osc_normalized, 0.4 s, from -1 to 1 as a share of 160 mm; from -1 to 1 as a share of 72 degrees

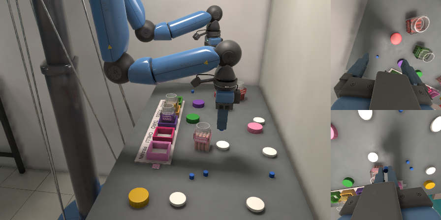R 394 -327 128, 0 -1 -100, -34 -94 1, 14. L 539 184 172, 0 0 -100, 0 -100 0, 94. Base. Camera 98 -992 541, 15 88 -45, 98 -18 -2

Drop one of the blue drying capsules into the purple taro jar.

[-0.292, 0.515, 0.099, 0.004, -0.003, 0.000, 0.76, 0.000, 0.000, 0.000, 0.000, 0.000, 0.000, -1.00, 0.000, 0.000, 0.000]
